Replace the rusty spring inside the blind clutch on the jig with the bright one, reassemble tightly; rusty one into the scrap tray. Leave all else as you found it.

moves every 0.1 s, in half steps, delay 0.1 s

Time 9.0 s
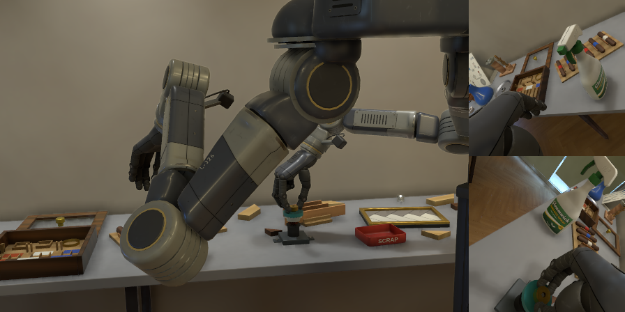C511 R536601586500600501406500465015t514530623i524561625m506560625r490541557l478541551e633555570 L467567510500600500559500419096t515512623i521394624m504394625r487393622l472396602e476566429

R504498495500392500500e408460537
R504498497498392499500
R504498497499392497500
R504498497501392498500e383452510
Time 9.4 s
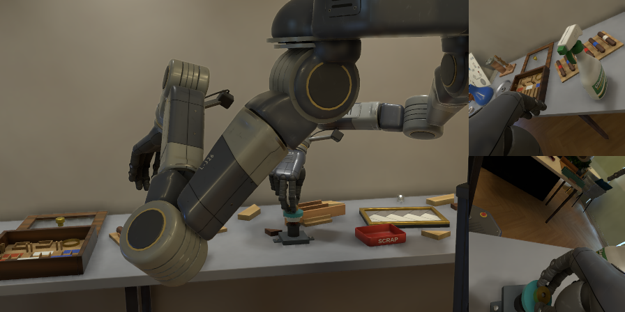C511 R536601585500600500470500404015t514530623i524561625m506560625r490542556l478542551e608545578 L467567510500600500559500419096t515512623i521394624m504394625r487393622l472396602e476565429

R505498498500392500500t503519494i498488496m500491496r500501499
R504498500500392500500t503517495i498489496m500492497
R503498499500410500500t503518494i498488496
R503498499500452500500t503517495i497489496
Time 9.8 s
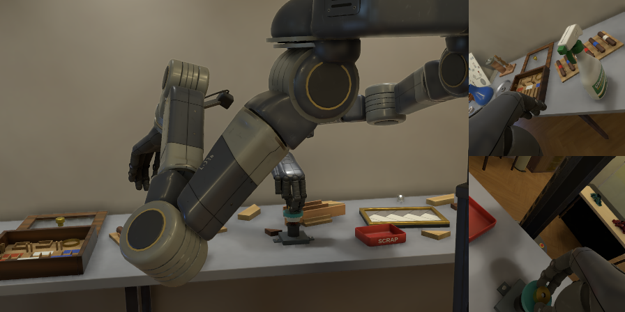C511 R536600585500600500539500408016t514529624i524561625m506560625r490543556l478542551e591538577 L467567510500600500559500419096t515512623i521394624m504394625r487393622l472396602e476565429

R504498500502486501500
hold
R502498501500500500500t503520494i498487496m500491496
R502498501t503523492i498486495m500490495
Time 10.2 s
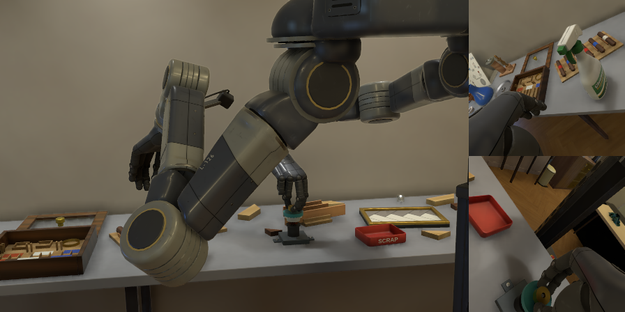C511 R536600585500600500551500414016t515529624i523561625m506559625r490543556l478542551e586537576 L467567510500600500559500419096t515512623i521394624m504394625r487393622l472396602e476565429

Rt503526490i498484494m500489494
Rt502516495i498490497m500493497
R504498500502504501500t500502500i499498500m500499500
R504498500502512501500t500498500i499501500m500501500e506496505
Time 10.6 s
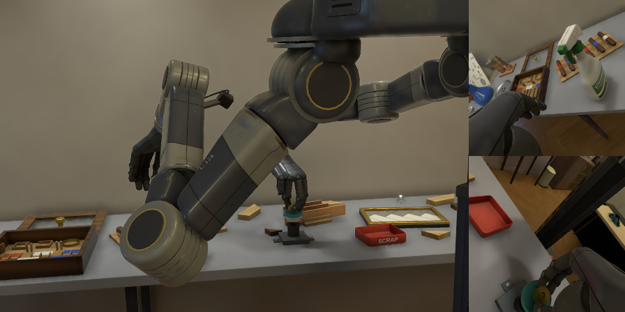C511 R536600585500600500551500414016t515529624i524561626m506560625r490543556l478542551e586537576 L467567510500600500559500419096t515512623i521394624m504394625r487393622l472396602e476565429

R502500501500528500500t500497500i500502500m500502500
R502500501500550500500t501497500i500504500m500503500
R503500499499576502500t501496500i500504500m500503500
R503500499499594502500t500498500i500503499m499503499e587530512
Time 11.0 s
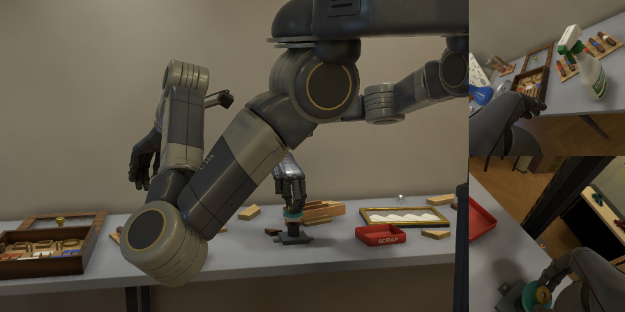C511 R536600585500600500525500403023t515526624i524565626m506563626r490543556l478542551e590538577 L467567510500600500559500419096t515512623i521394624m504394625r487393622l472396602e476565429

R503500499499600502500t500500499
R503498499500600500500t500501500i500502500m500503500r500499502l500500502
R501498498500602500500r500498506l501498505e602538484
R501498498499602502500i500501500r500499505l501497505
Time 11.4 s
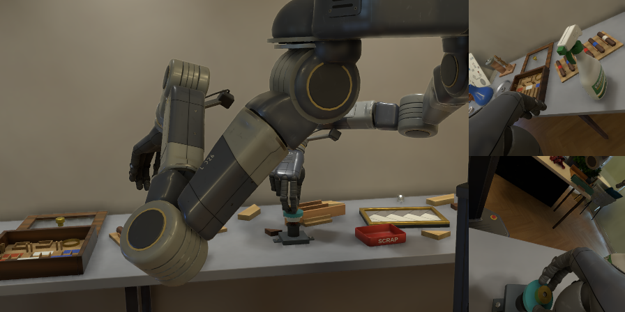C511 R536601586500600500443500418028t515525624i524568626m506567625r490542558l478541553e617548577 L467567510500600500559500419096t515512623i521394624m504394625r487393622l472396602e476565429

R502498496499600502500r500499503l501498505
R502498496500598500500m500501500r500498503l500500503e577528467
R501498498500596500500r500498503l500500502
R499498497499592502500r500499503l500500502
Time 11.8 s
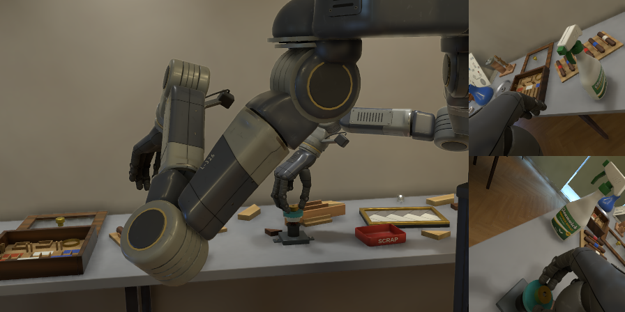C511 R536601585501600500405501470028t515525624i524568625m506568625r490540562l478540558e631553572 L467567510500600500559500419096t515512623i521394624m504394625r487393622l472396602e476565429

R499500497499590502500r500500502
R501500498500588500500l501500501
R501498498500590500500r500501501
R500498500500594500500r500501501
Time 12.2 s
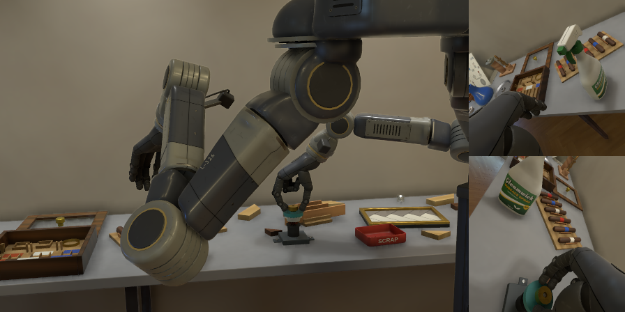C511 R536600585500600500410500544028t515525624i524568625m506568625r490540565l479539559e637562564 L467567510500600500559500419096t515512623i521394624m504394625r487393622l472396602e476565429

R502498501500598500500e444546478
R502500501501602498500
R502500501501602498500e411526496
R502502501499602497500
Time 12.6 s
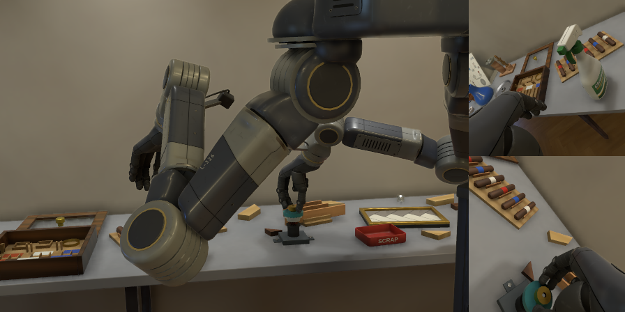C511 R536600585499600500464500593028t515525624i524568625m506568625r490540566l479539559e622570560 L467567510500600500559500419096t515512623i521394624m504394625r487393622l472396602e475565429

R502500501499602497500e398504501
R504500497501600498500
R504500497501572498500
R502500496499530497500
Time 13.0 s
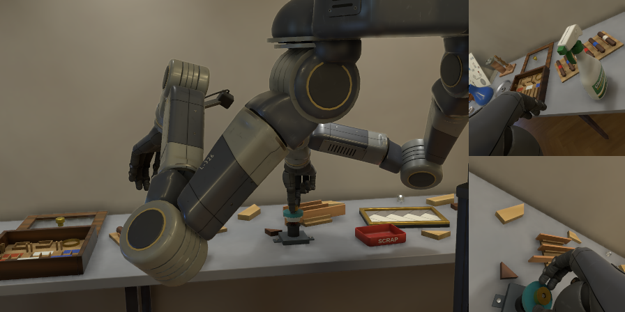C511 R536600585499600500531500595028t515525624i524568625m506568625r490540566l479539559e603571559 L467567510500600500559500419096t515512623i521394624m504394625r487393622l472396602e476565429

hold
R503500499500500500500
R503500499
hold
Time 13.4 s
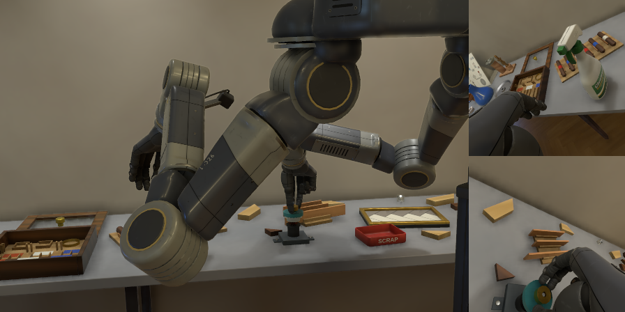C511 R536600585499600500534500594028t515525624i524568625m506568625r490540566l479539559e602571559 L467567510500600500559500419096t515512623i521394624m504394625r487393622l472396602e476565429

hold
R502500501t500504500i500495500m500495500
hold
R502500501500498500500i500495500m500495500
Rt500503501i500495500m500495500
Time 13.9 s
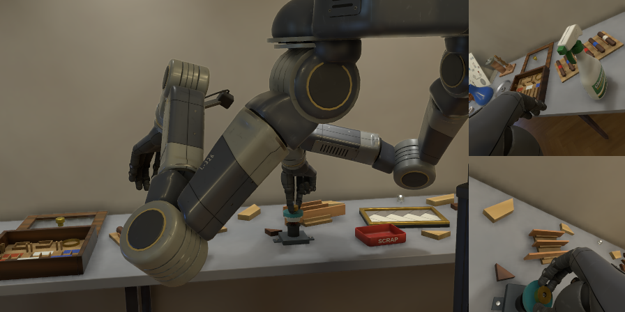C511 R536601585500600500533500594021t515528624i524564625m506564626r490540566l479539559e602571559 L467567510500600500559500419096t515512623i521394624m504394625r487393622l472396602e476565429

R503498499500496500500t500498500i500495500m500499500
R503498499500488500500t500502499i500499499m500498499
R501500498500470500500t501510497i499496498m500495497r500500499l500500499e528498506
R501500498500452500500t501517496i499494498m500493497r500500497l500500497
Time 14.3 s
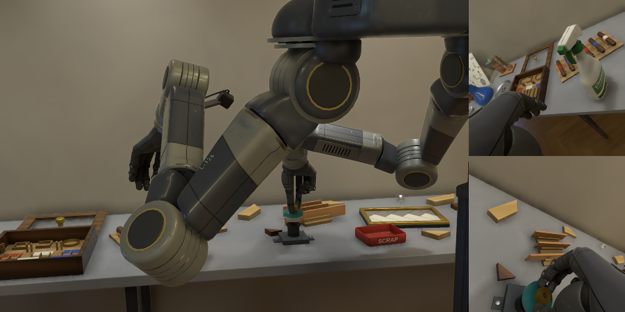C511 R536600586500600500526500597020t515527624i524562625m506563625r490540566l479539559e604571559 L467567510500600500559500419096t515512623i521394624m504394625r487393622l472396602e476565429

R503498499500428500500t500513497m500494498e571500504
R503498499500410500500r500500497
R503498499500402500500m500493497r500500497l501501498e592490501
R503498499499402502500t500514496i499493498l501501498
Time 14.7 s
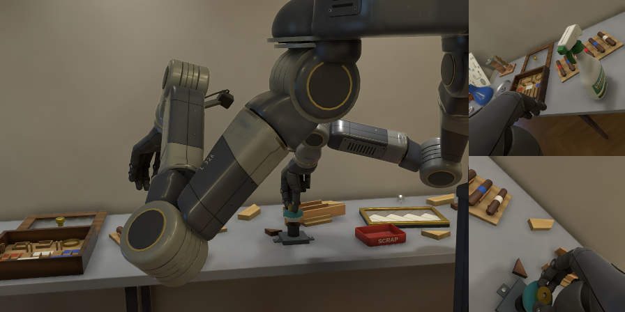C511 R536600585501600500460500592017t516529624i524561625m506562625r490540562l479540556e623570560 L467567510500600500559500419096t515512623i521394624m504394625r487393622l472396602e476565429

R503498499499402502500t500516495m500492496r500500497l501501498e580466513
R503500499500402500500t500517494i498492497m500491496l500500498
R503500499500404500500t500517495r500501497l500500498
R502498501499408502500l500500498
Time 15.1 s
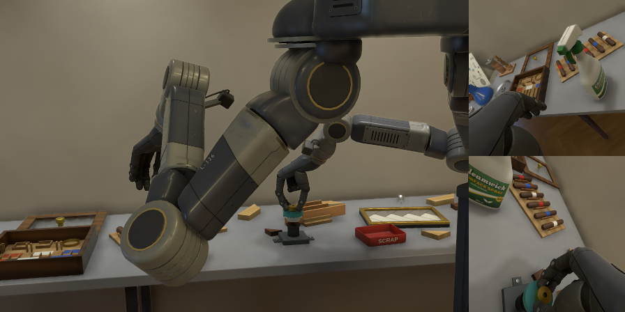C511 R536601585501600500409501541017t516530624i524561625m506562625r490540559l479540553e636561564 L467567510500600500559500419096t515512623i521394624m504394625r487393622l472396602e476565429

R502498501499410502500
R502498501499410502500r500501498l500501498
R502498501498408499500
R502498501498404499500
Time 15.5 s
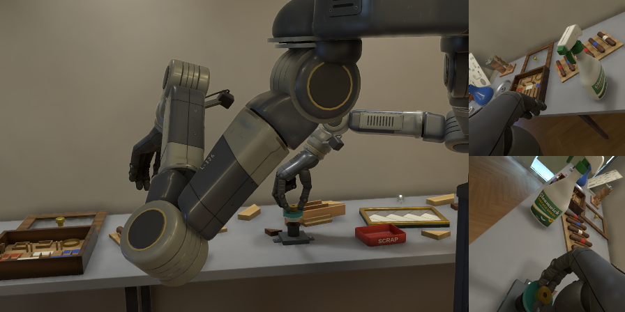C511 R536601585500600501402500483017t516530624i524561625m506563625r490541557l478541552e636554569 L467567510500600500559500419096t515512623i521394624m504394625r487393622l472396602e476565429

R502498501499400502500t499516495r499502499
R500498500499400502500e410466533
R500498500500400500500
R500498500500400500500
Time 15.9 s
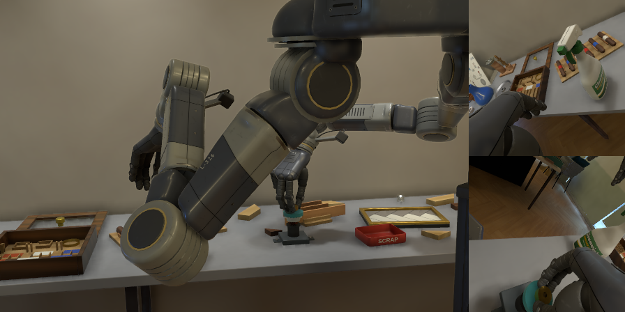C511 R536601585499600501447500415017t516530624i524562625m506562625r490543556l478542551e616546578 L467567510500600500559500419096t515512623i521394624m504394625r487393622l472396602e476565429

R500498500499400497500
R500498500499400497500e386456502
R501498498501400498500
R501496498500400500500
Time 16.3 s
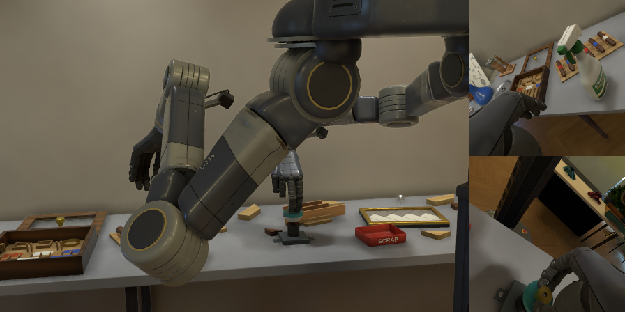C511 R536601585499600500519500402017t516530624i524561625m506562625r490543556l478542551e594538578 L467567510500600500559500419096t515512623i521394624m504394625r487393622l472396602e476566429

R499496497500426500500
R499496497501466498500
Rt498516495m499491497
hold
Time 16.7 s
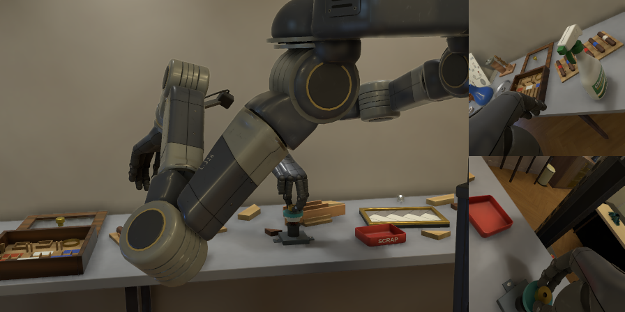C511 R536600586499600500551500414017t516530624i524562625m506563625r490543556l478542551e587536577 L467567510500600500559500419096t515512623i521394624m504394625r487393622l472396602e476565429

Rt498515495i499493498
Rt499507498i500496499m500496498
R499498497500502500500t501500500i500501500m501500500
R501498498500516500500t500498500i500502500m501502500
R501498498500534500500t500497500i499503500m500503500e519502507
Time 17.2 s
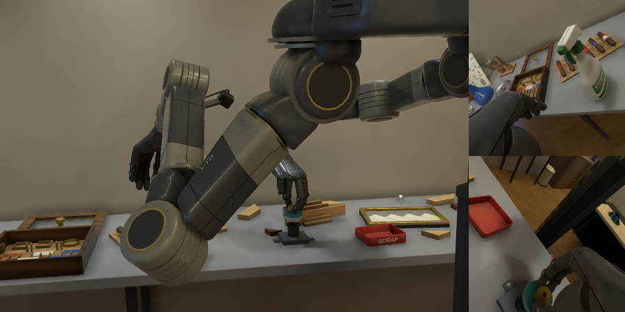C511 R536600586500600500546500411020t517529624i524564625m506564626r490543556l478542551e587536577 L467567510500600500559500419096t515512623i521394624m504394625r487393622l472396602e476565429

R502500496500558500500t500497500i499502500m500503500
R503500499500582500500t500498500m500502500
R504498500499596502500i500502500m500502500r500499501l500499501e592530510
R504498500499600502500t499500500r500499502l501498503
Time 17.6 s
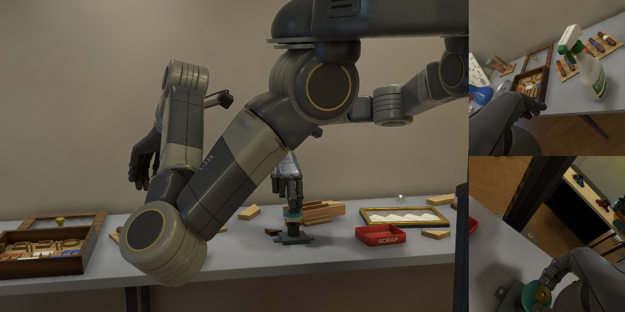C511 R536600586500600500491500400025t516526624i523566625m506567626r490543556l478541551e601541579 L467567510500600500559500419096t515512623i521394624m504394625r487393622l472396602e476565429

R504498497500600500500t499500500i500502500r500498506l501498505
R501500498500600500500r500499504e601538483
R501498498500600500500r500499507
R503498499500600500500l500500502
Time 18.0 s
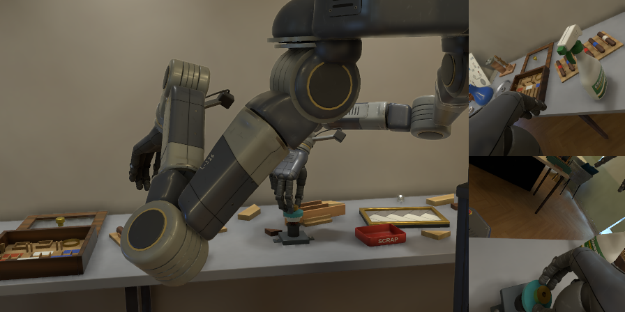C511 R536600586501600500425501434027t516526624i523568625m506568626r490541561l479539556e623549576 L467567510500600500559500419096t515512623i521394624m504394625r487393622l472396602e476566429

R501498498499600502500r500499504e576524469
R502500496499598502500r500500502l500500502e560526466
R502500496500596500500e535542459
R499498497500594500500l501500502
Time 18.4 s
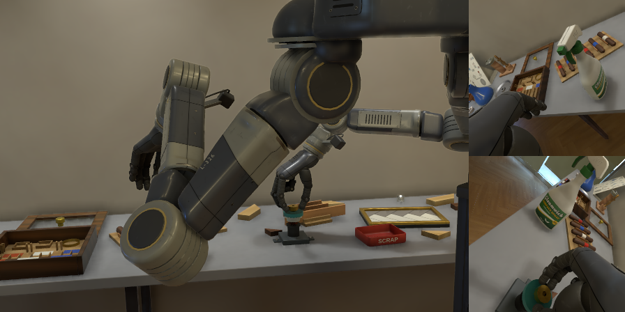C511 R536600585500600500400500502027t516526624i523568625m506568626r490540566l478539558e637556568 L467567510500600500559500419096t515512623i521394624m504394625r487393622l472396602e476565429

R498498499500594500500
R500500500500596500500
R500500500500600500500
R502500501501602498500
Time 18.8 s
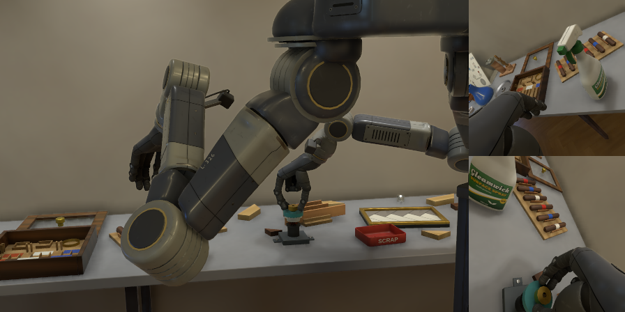C511 R536600585499600499427500568027t516526624i523568625m506568626r490541566l479539559e632567561 L467567510500600500559500419096t515512623i521394624m504394625r487393622l472396602e476565429

R503500499501602498500e418532491
R503500499501602498500
R502500501501602498500e399506504
R503502499499602497500
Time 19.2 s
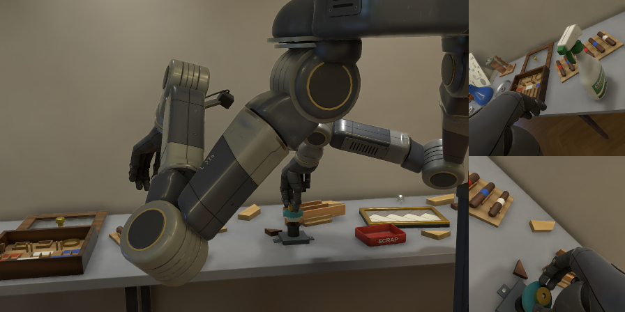C511 R536600586499600500485500599027t516526624i523568625m506568626r490541566l479539559e619571559 L467567510500600500559500419096t515512623i521394624m504394625r487393622l472396602e476565429

R504500497499586497500
R502500496499546497500
hold
R503500499501502498500
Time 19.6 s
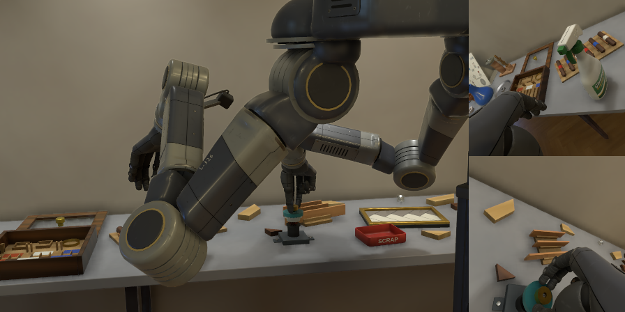C511 R536600586499600500534500594027t516526624i523568625m506568626r490541566l479539559e602571558 L467567510500600500559500419096t515512623i521394624m504394625r487393622l472396602e475565429

hold
hold
hold
Rt499501500i500497500m500497500
R504500500500498500500t499504500i500495500m500494500
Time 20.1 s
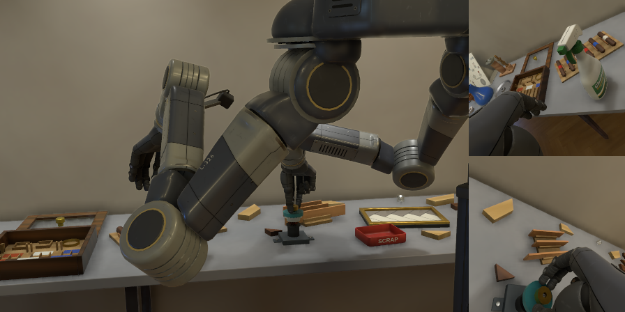C511 R536600585500600500534500594026t515526624i523567625m506567626r490541566l479539559e602571558 L467567510500600500559500419096t515512623i521394624m504394625r487393622l472396602e475566429

Ri500495500
R503498499499498502500t500504501i500495500m500494500
R501498498499496502500t500498500i500495500m500494500
R501500498500488500500t500503499i500498499m500498499
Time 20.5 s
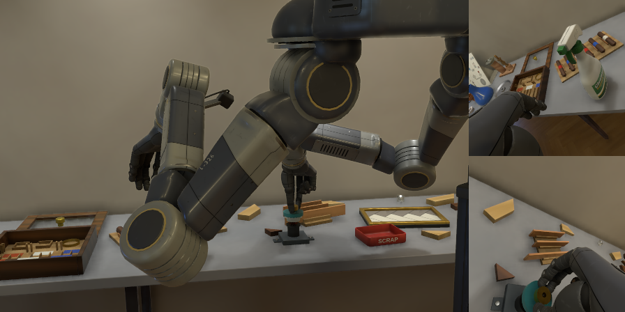C511 R536600586500600500532500595019t515528625i524562626m506562627r490541566l479539559e603571558 L467567510500600500559500419096t515512623i521394624m504394625r487393622l472396602e475566429

R501500498500470500500t501510497i499496498m500495497r500500498l500500499e528498506
R501500498500450500500t502518495i499493497m500493496r500500497l500500497
R503498499500428500500t501519494i499492497m500491496
R503498499500410500500i499492497r500500497l501501497e586498500
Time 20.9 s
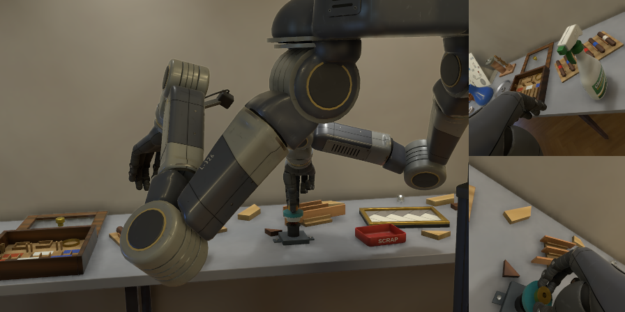C511 R536600586500600500504500600017t516529624i524562625m506561625r490540564l479539557e608571559 L467567510500600500559500419096t515512623i521394624m504394625r487393622l472396602e476565429

R501498498499404502500i499491498r500500497l501501498
R501498498499402502500m499491496l501501498e585478507
R501498498500400500500r500500497l500500498
R501498498500400500500
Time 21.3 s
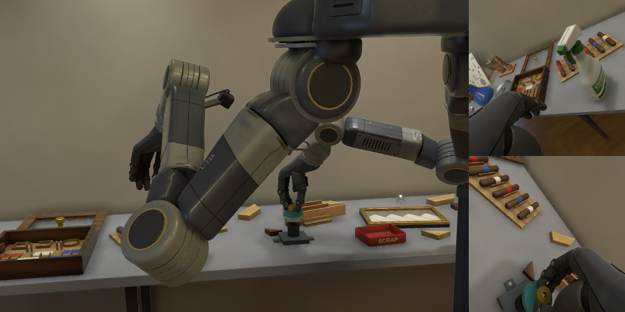C511 R536600585501600500429501571016t516530624i524561626m506561625r490540561l479540554e631567561 L467567510500600500559500419096t515512623i521394624m504394625r487393622l472396602e476565429

R501498498499404502500t501517495i498491497r500501497l500500498
R501498498499408502500
R501498498499410502500
R501498498499410502500r500501498l500501499
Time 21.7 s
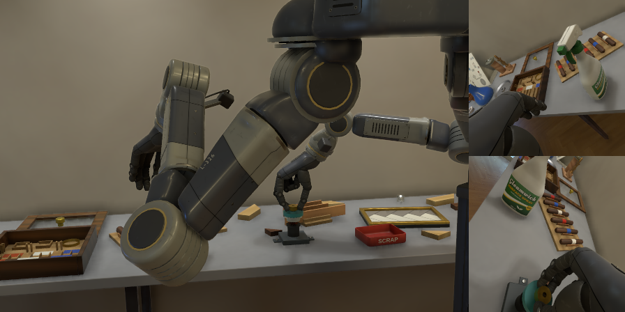C511 R536600585500600500400500508016t515530624i524561626m506561625r490541558l479540552e637557567 L467567510500600500559500419096t515512623i521394624m504394625r487393622l472396602e476565429

R501498498500408500500
R501498498500404500500
R501498498500400500500e425466538
R501498498499400502500r499501499l500501499
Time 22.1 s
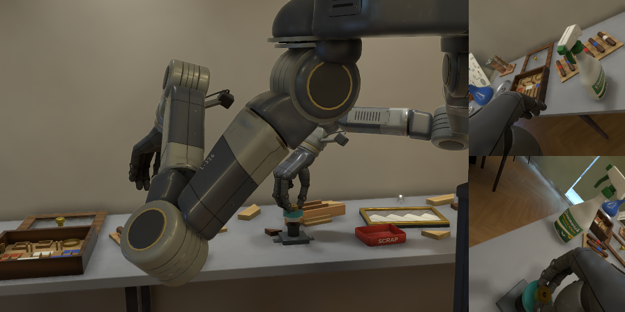C511 R536600585501600500420500440016t516530624i524561626m506561625r490542556l478541552e625551574 L467567510500600500559500419096t515512623i521394624m504394625r487393622l472396602e476565429

R501498498499400502500
R503498499502400501500e398458521
R501498498502400501500
R501498498500400500500
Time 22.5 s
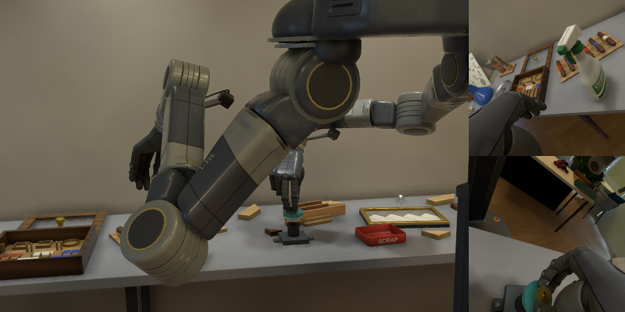C511 R536600585500600500473500404016t516530624i524562626m506561625r490543556l478542551e610545578 L467567510500600500559500419096t515512623i521394624m504394625r487393622l472396602e476565429

R503498499500400500500e400462491
R503498499502402501500
R503498499502428501500
R503498499500468500500
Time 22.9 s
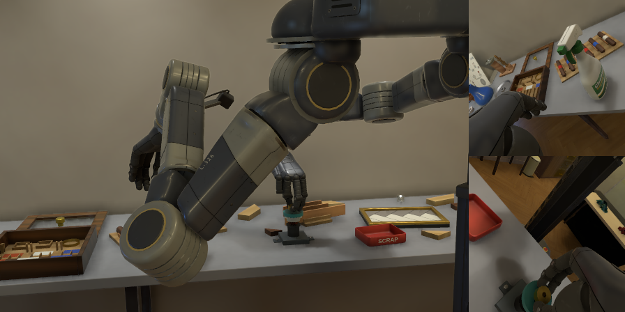C511 R536600585500600500544500410016t516530624i524562626m506561625r489543556l478542551e589537577 L467567510500600500559500419096t515512623i521394624m504394625r487393622l472396602e476566429

R503498499500492500500t499517495
hold
Rm500492497
Rt500508498i499496499m500496499
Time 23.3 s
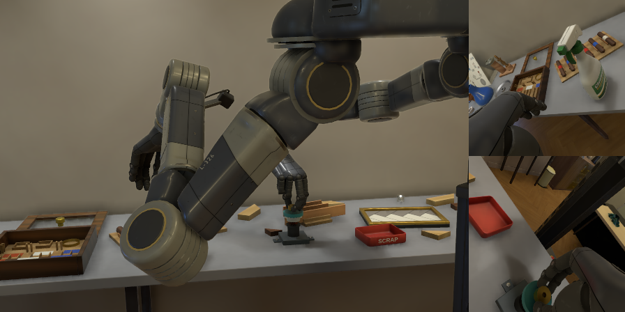C511 R536600585500600499551500414016t515530624i524561626m506561625r489543556l478542551e586536576 L467567510500600500559500419096t515512623i521394624m504394625r487393622l472396602e476566429

R501498498500504500500t501500500i500501500m500500499
R501498498500516500500t501498500i500502500m500501500
R503500499500532500500t500497500i500503500m500503500
R503500499500556500500t500496500i500503500m500503500e541510510
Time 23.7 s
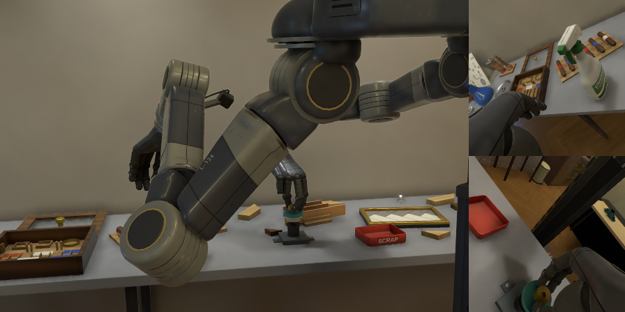C511 R536600585500600500543500410020t516528624i524564626m506563626r489543556l478542551e587537576 L467567510500600500559500419096t515512623i521394624m504394625r487393622l472396602e476566429

R503500499500582500500i500503500m500503500
R503498499500598500500t500499500i500504500m500503500r500500501l500500501
R503498499500602500500i500502500m500503500r500499504l500498503e603536502
R503498499500600500500l501498505
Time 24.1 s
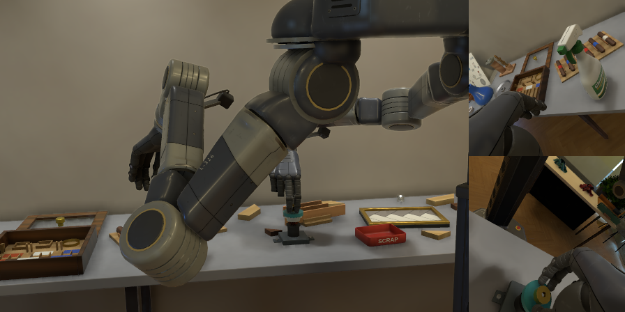C511 R536600586500600500472500404027t516525624i524568626m506567626r490542557l478542552e607543579 L467567510500600500559500419096t515512623i521394624m504394625r487393622l472396602e476566429

R504498497500600500500r500498507l501498506
R501500498500600500500t499500500r500500504e596536474
R501500498500600500500r500500503
R501498498500598500500r500500502l500500502
